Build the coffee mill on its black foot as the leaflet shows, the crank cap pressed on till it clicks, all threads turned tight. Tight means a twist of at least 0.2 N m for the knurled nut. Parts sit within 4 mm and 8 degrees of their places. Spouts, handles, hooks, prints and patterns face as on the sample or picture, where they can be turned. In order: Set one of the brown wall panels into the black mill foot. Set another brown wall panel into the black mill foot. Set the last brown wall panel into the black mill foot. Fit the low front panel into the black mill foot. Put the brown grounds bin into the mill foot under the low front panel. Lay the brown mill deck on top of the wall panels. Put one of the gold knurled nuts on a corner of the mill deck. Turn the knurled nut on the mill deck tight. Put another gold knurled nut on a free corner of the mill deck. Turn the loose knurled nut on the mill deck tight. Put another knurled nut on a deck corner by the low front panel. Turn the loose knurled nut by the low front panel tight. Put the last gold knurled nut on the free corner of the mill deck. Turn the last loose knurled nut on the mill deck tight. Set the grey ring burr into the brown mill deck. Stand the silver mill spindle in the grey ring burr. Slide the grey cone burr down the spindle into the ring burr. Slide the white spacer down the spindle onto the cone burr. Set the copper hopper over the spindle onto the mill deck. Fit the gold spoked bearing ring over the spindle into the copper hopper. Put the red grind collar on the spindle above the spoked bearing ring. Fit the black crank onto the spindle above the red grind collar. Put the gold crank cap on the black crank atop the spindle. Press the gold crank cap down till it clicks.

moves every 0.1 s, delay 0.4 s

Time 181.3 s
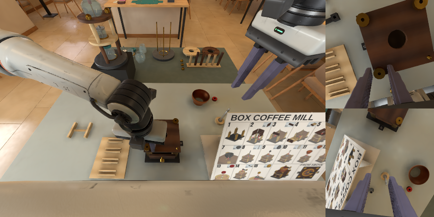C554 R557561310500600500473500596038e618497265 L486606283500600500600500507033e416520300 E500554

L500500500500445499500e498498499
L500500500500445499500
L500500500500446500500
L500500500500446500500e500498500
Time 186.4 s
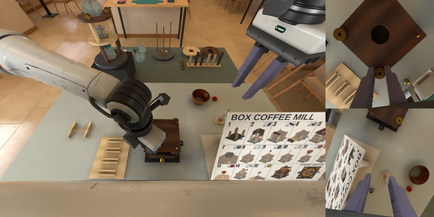C554 R557561310500600500473500596038e618496265 L486606283500600500567500426022e415521300 E500554

L500500500500468500500
L500500500500450500500
L500500500500447500500e500498500
L500500500500447500500
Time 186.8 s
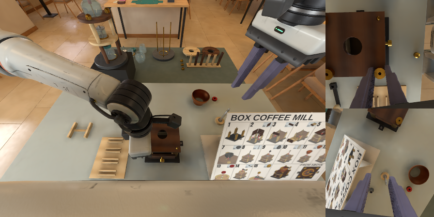C554 R557561310500600500473500596038e618497265 L486607283500600500503500400033e415522300 E500554

L500500499500447500500
L500500499499447500500e500499500
L500500500499447500500
L500500501500447500500
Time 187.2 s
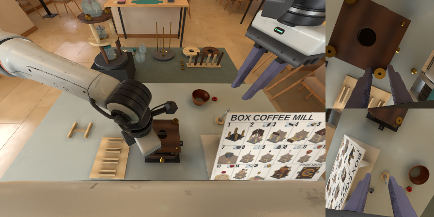C554 R557561310500600500473500596038e618497265 L486607283500600500570500429033e415521300 E500554

L500500500500447500500e500497499
L500500500500447500500
L500500500500447500500
L500500500500447500500
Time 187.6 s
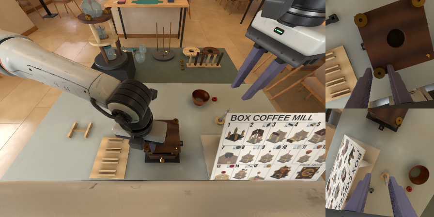C554 R557562310500600500473500596038e618497265 L486607283500600500600500502033e415522300 E500554

L500500500500447500500
L500500500500447500500e500498500
L500500500500447500500
L500500500500447500500
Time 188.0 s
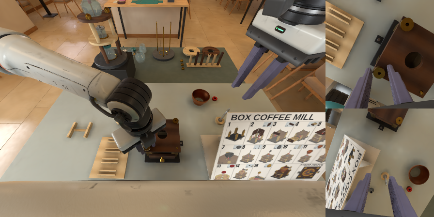C554 R557561310500600500473500596038e618496265 L486606283500600500567500574033e415520300 E500554

L500501500500447500500e500498500
L500500500500447500500
L500500500500448500500
L500500500500448500500e501497499
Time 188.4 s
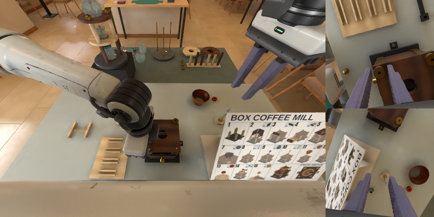C554 R557561310500600500473500596038e618497265 L486607283500600500492500600033e415521300 E500554

L500500500500447500467
L500500500500447500500
L500500500500454500500
L500500500500491500500
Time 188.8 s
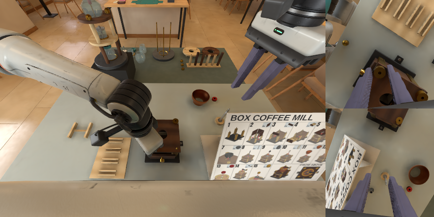C554 R557562310500600500473500596038e618497265 L486607283500600500422500563033e415520300 E500554

L500499500500530500500
L501499500500548500500e502497500
L501499500500551500500
L501499500500550500500
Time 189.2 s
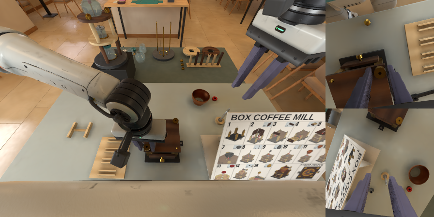C554 R557561310500600500473500596038e618496265 L486606283500600500400500500024e415519300 E500554

L501499500500550500500
L500499500500551500500
L500499500500551500500e500499500
L500499500500551500500
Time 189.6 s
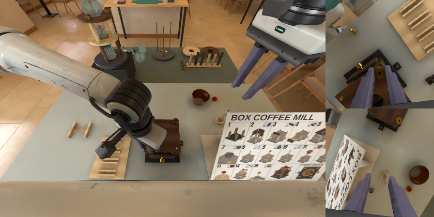C554 R557561310500600500473500596038e618497265 L486606283500600500424500565022e415519300 E500554

L500499500500551500500
L500499500500550500500
L500499500500550500500e499499500
L500499500500551500500
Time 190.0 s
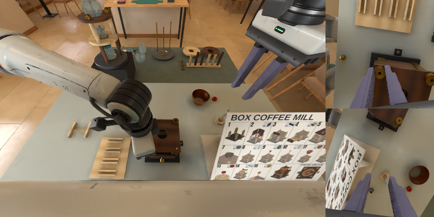C554 R557561310500600500473500596038e618497265 L486607283500600500491500600022e415520300 E500554

L500499500500551500500
L500499500500550500500
L501499500500551500500e500499500
L501499500500551500500
